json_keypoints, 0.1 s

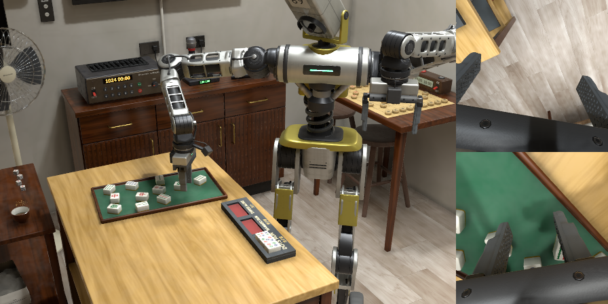R 324 -408 63, 0 0 -100, 100 1 0, 48. L 506 197 377, 0 0 -100, 0 100 0, 110. Base. Camera 1840 98 903, -88 -21 -42, -22 97 -2
{"right": {"points": [324.6, -407.8, 183.2, 290.3, -408.0, 63.3, 358.4, -407.1, 63.1]}, "left": {"points": [506.0, 197.3, 496.8, 505.9, 262.3, 376.7, 506.0, 132.3, 376.8]}, "base": [0.0, 0.0, 0.000]}

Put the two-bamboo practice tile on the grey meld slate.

{"right": {"points": [293.2, -452.7, 183.3, 259.4, -457.7, 63.3, 326.7, -447.3, 63.2]}, "left": {"points": [506.0, 197.3, 496.8, 506.0, 262.3, 376.8, 506.1, 132.3, 376.8]}}
